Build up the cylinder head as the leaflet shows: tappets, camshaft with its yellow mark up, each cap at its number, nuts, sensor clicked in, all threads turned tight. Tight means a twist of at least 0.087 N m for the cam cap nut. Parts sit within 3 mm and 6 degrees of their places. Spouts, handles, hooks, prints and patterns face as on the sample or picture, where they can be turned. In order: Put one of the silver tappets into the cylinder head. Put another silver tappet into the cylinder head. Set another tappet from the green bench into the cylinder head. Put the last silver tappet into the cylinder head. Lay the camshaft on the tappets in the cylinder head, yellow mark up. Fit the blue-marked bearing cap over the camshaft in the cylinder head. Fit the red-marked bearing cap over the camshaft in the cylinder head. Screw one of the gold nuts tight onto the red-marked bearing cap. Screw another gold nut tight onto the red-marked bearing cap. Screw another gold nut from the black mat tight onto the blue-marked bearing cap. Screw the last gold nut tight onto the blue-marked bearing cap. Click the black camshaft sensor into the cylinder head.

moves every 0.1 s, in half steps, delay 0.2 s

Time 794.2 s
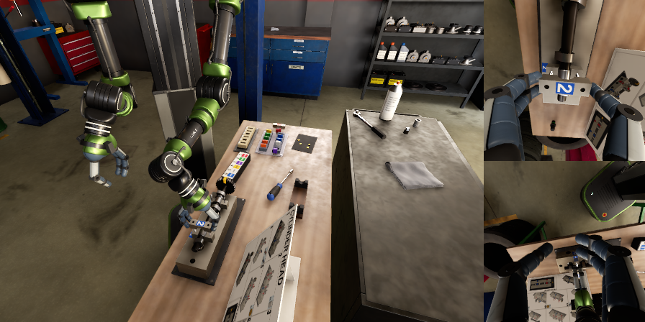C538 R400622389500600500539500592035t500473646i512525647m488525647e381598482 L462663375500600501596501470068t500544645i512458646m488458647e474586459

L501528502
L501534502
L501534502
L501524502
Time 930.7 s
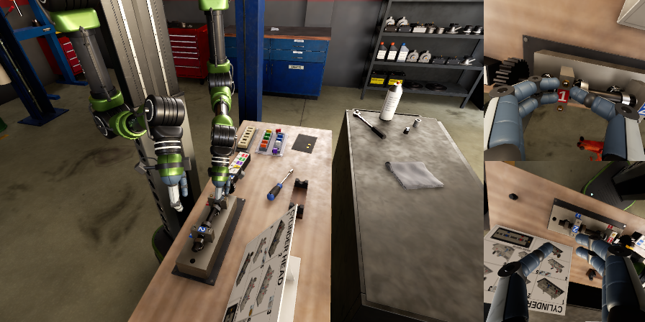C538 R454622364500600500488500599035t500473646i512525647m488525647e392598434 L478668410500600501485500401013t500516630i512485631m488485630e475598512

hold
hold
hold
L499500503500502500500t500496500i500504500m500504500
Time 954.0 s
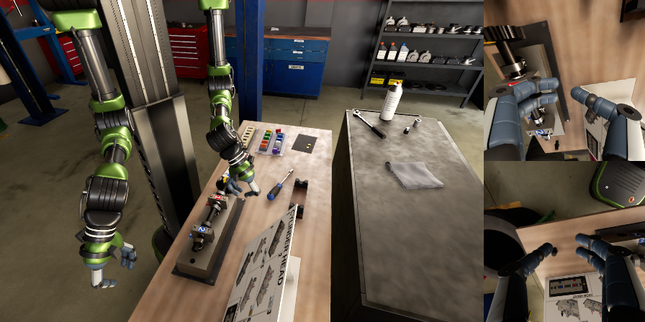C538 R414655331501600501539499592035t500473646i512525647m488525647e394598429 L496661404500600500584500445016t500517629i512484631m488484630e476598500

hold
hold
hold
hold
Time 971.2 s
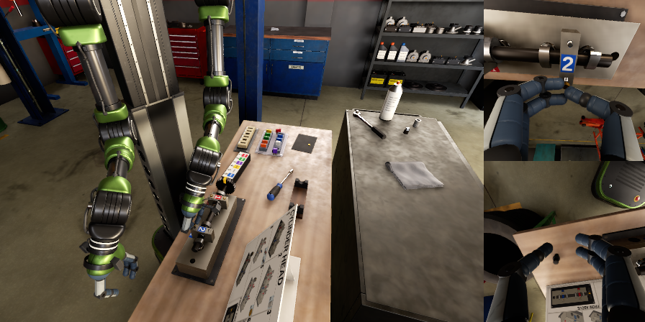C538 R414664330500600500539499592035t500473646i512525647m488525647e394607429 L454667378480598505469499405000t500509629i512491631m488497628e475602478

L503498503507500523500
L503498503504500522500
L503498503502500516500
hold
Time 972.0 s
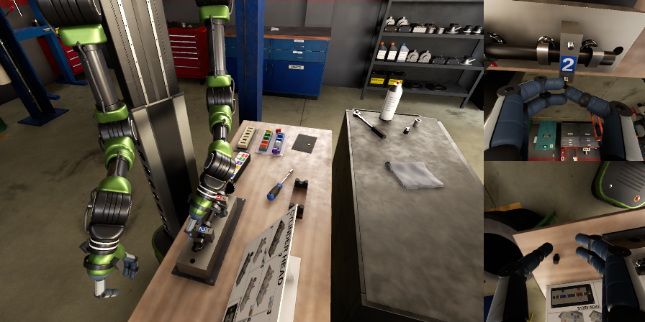C538 R414664330500600500539499592035t500473646i512525647m488525647e394607429 L455666378464593509469497405000t500509629i512491631m488497628e477601476

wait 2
L498500501502500499500
L498502501
L498506501
L499508503
L499510503
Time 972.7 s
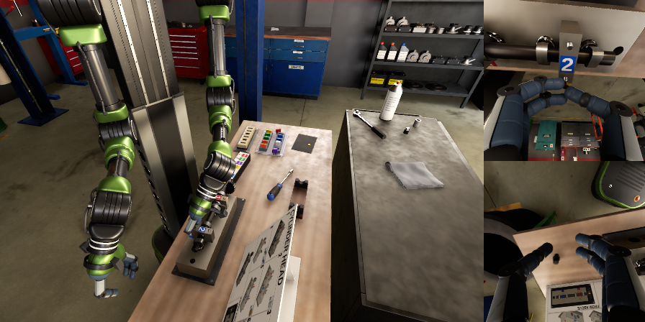C538 R414664330500600500539499592035t500473646i512525647m488525647e394607429 L454667378464593510469498405000t500509629i512491631m488497628e477601475

L499510503
Lt500494496i500507497
hold
hold
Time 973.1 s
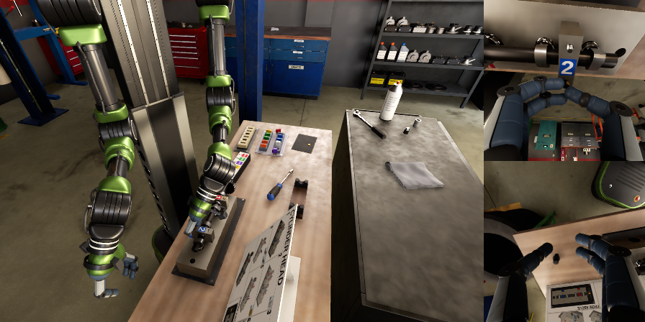C538 R414664330500600500539499592035t500473646i512525647m488525647e394607429 L454668378464593510469498405000t500509629i512491631m488497628e477601475

hold
Lt500490493i500511495m500504498
L499502503499506498500t500484487i500516491m500509494
L500502504497528493500t500482485i500518489m500510493
L500502504496554484500i500519489m500509494
L500502504494590474500
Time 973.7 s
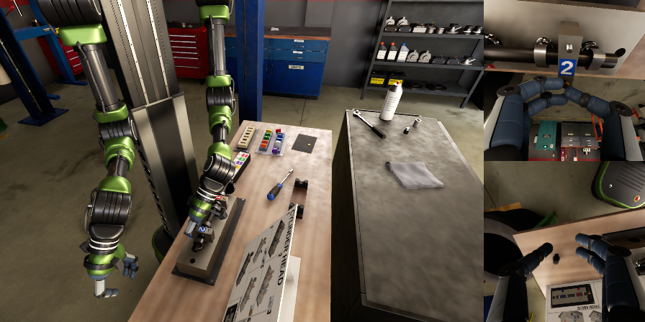C538 R414664330500600500539499592035t500473646i512525647m488525647e394607429 L454668378465593510467498405000t500508628i512490631m488500627e477601474

L502502506493616466500
L502502506489616466500
L502502506487604471500
L504502505486590475500
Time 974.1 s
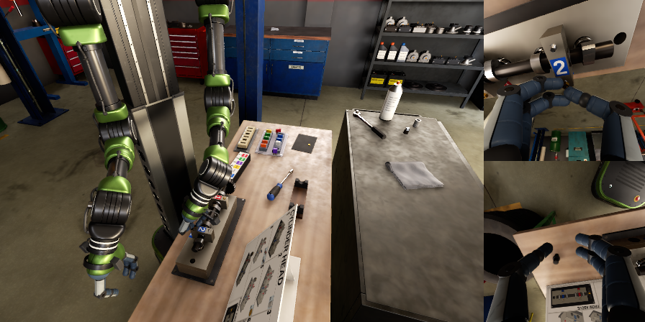C538 R414664330500600500539499592035t500473646i512525647m488525647e394607429 L455668378490597520423505436000t500508627i512490632m488502626e475596464

L504500505486586480500
L506502504480604482500t500483487i500520487
L508502503475624486500
L509502501479640491500
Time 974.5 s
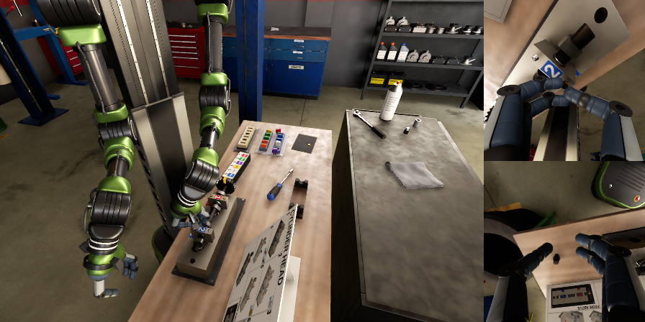C538 R414664330500600500539499592035t500473646i512525647m488525647e394607429 L455669379509599513404512474000t500508627i512490632m488502626e472595461

L508500499486648497500
L509500496496650500500
L508500493501652502500
L505500492503650501500t500484488i500521486
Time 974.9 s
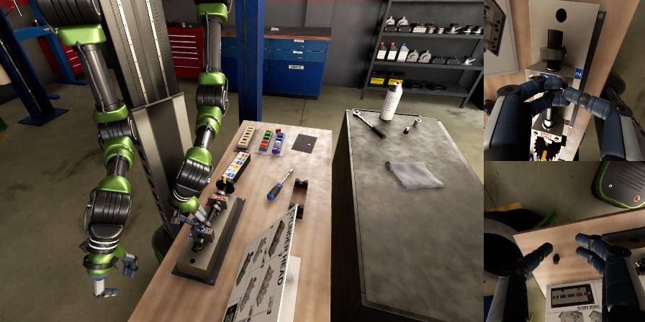C538 R414663331500600500539500592035t500473646i512525647m488525647e394607429 L456669379516598490417518553000t500507627i512490632m488502626e471594459

L505500490503650501500
L503500490503650501500
L500500489502650499500
L496500491502652499500
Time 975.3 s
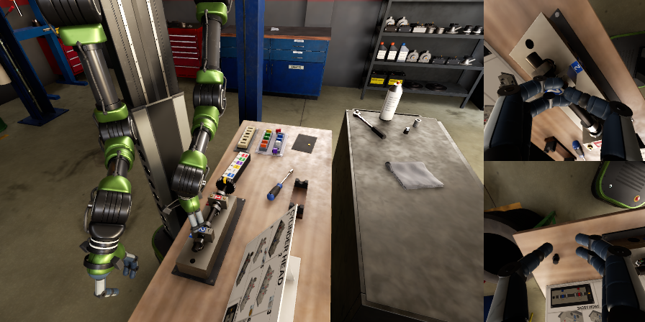C538 R414663331500600500539500592035t500473646i512525647m488525647e395607429 L457669377503598482482518597000t500508627i512490632m488502626e469590453

L495500491500652500500
L493500492500652500500
L492500495499652498500
L490500495499652498500t500484489i500521485
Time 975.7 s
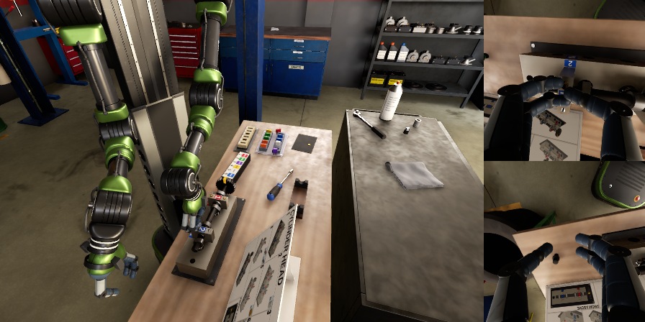C538 R414663330500600500539500592035t500473646i512525647m488525647e395607429 L457669376490598484550518585000t500508627i512490632m488502626e467589453

L489500498499652496500
L487500501499652496500
L488500502499652496500
L489500504499652498500
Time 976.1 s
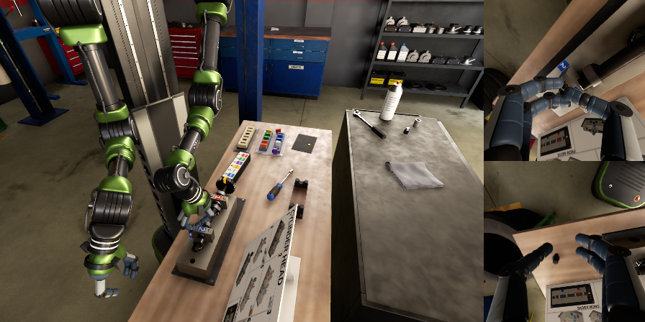C538 R414663330500600500539500592035t500473646i512525647m488525647e395607429 L456669376482598496596519521000t500508627i512490632m488502626e466593458

L490500506499652498500
L490500508497650499500
L491500510497646499500t500484490i500521484
L493500509497626499500
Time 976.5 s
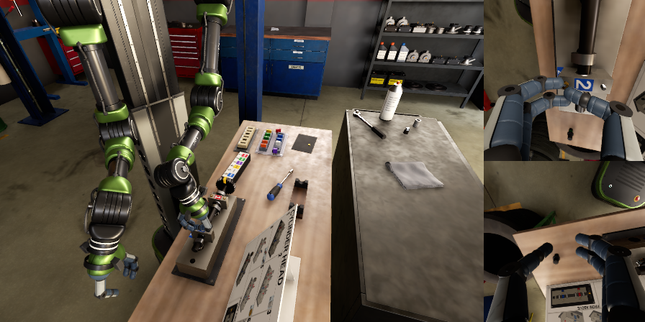C538 R414664330500600500539499592035t500473646i512525647m488525647e394607429 L455669376485598511581519444000t500508627i512490632m488502626e467596464

L495500508496600500500
L497500508496564500500
hold
Li500522483
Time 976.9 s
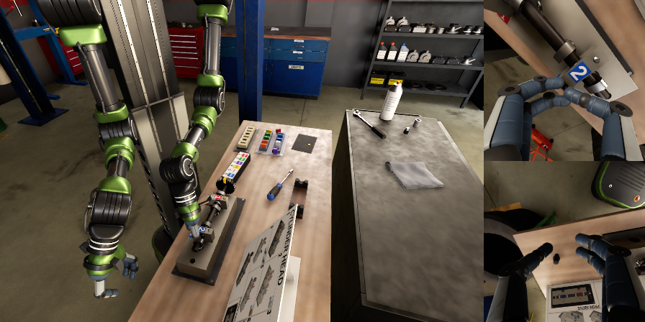C538 R414664330500600500539499592035t500473646i512525647m488525647e394607429 L454669377496598517526518405000t500508627i512490633m488502626e468598468

hold
hold
hold
Lt500488493i500518488m500505497
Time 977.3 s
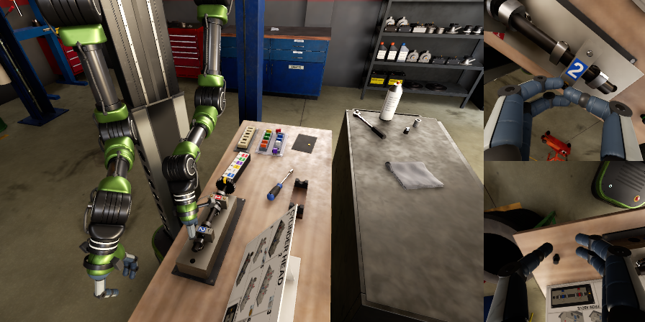C538 R414664330500600500539499592035t500473646i512525647m488525647e394607429 L454669377497599517520517404000t500508627i512490633m488502626e468599469

L498498507t500496498i500507496m500502499
L498494507t500501500i500499500m500499500
L500492504500496500500t500502500i500498500m500498500
L501488502500474500500t500503499i500495500m500497499
L501488497500444500500t500507500i500493499m500488501
L503490497500408500500t500505501i500495499m500486503
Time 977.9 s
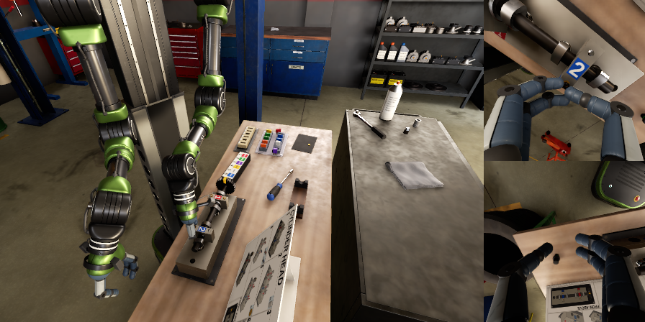C538 R414664330500600500539499592035t500473646i512525647m488525647e394607429 L454668377496599517523517404000t500510628i512489633m488500627e468599469

L505494496500380500500t500504502i500498499
L505496496500362500500m500493502
L507496495499354498500t500501501m500496502
L507498497499352498500i500500499
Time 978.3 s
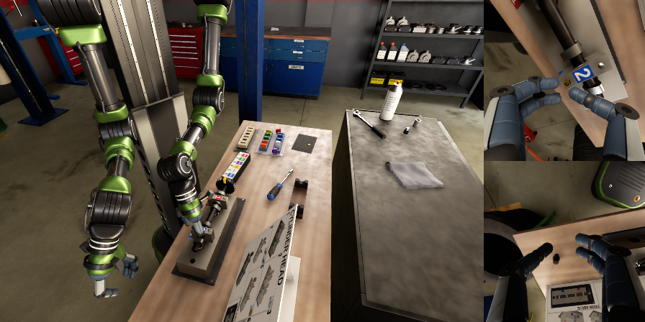C538 R414664330500600500539499592035t500473646i512525647m488525647e394607429 L454667377487598513571518432012t500515629i512485631m488487629e467597466

L510496498499350498500
L509498501499350498500t500501500
L510498503499350498500
L508498505501350497500
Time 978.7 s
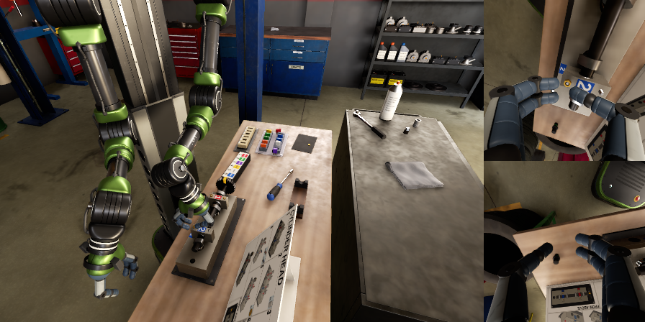C538 R414664330500600500539499592035t500473646i512525647m488525647e394607429 L455667376481598499598519505013t500516629i512485631m488485631e466593459

L509498507501350497500
L508498510502350499500
L508496510502352499500
L504498511502352499500
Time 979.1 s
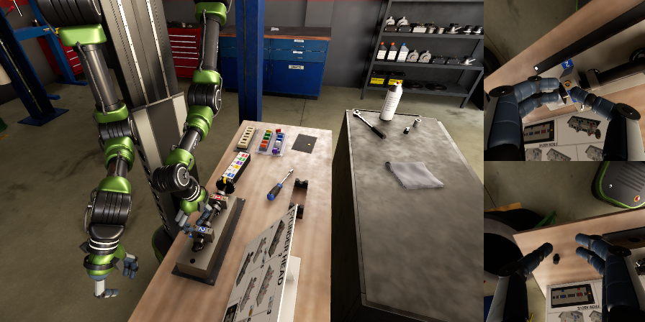C538 R414664330500600500539499592035t500473646i512525647m488525647e394607429 L456667376488598486563518576014t500516629i512485630m488485631e466590454

L504498511502352499500
L502498512502350499500
L501498513503350501500
L499498513501350502500
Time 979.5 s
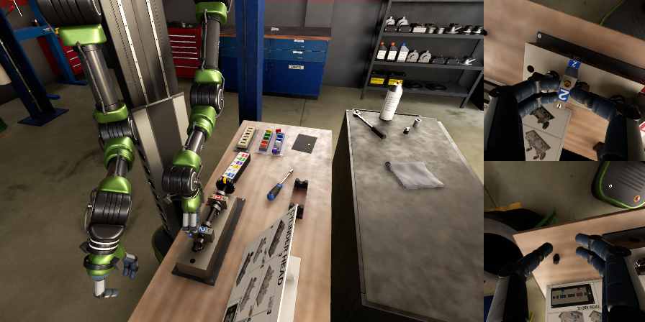C538 R414664330500600500539499592035t500473646i512525647m488525647e394607429 L457667377504598482479518596014t500516629i512485630m488485631e469590454

L495498510501350502500
L494498511501350502500
L493498509501350502500
L492498507502350506500
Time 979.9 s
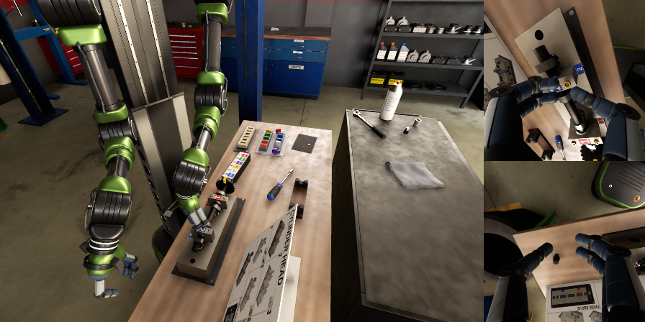C538 R414664330500600500539499592035t500473646i512525647m488525647e394607429 L457667378515598489421518558014t500516629i512485630m488485631e471593458

L491498505500350511500
L491498505498350518500
L493498503493350522500
L494498500487350522500
